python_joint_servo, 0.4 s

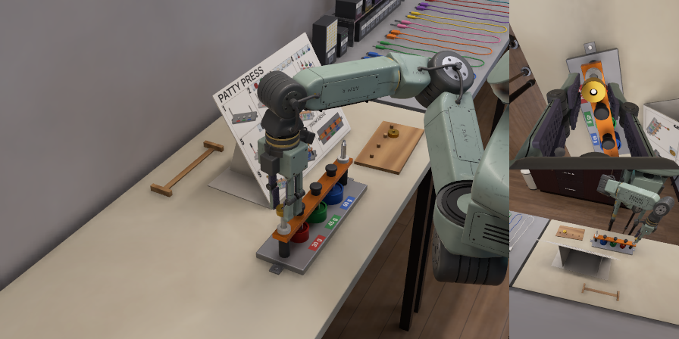R joints 67 115 -66 120 -56 96 162, 584 11 1009, 0 0 -100, 98 -21 0, 35. Torso joints 610. Base. Camera 109 853 1756, 44 -70 -56, -86 -51 -4
arm.servo_j([1.174, 2.011, -1.147, 2.089, -0.982, 1.680, 2.833])
arm.gripper.move(0.035)
torso.move(0.610)
base.move(0.000, 0.000, 0.000)

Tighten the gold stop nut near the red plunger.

arm.servo_j([1.140, 1.949, -1.119, 2.090, -1.015, 1.745, 2.535])
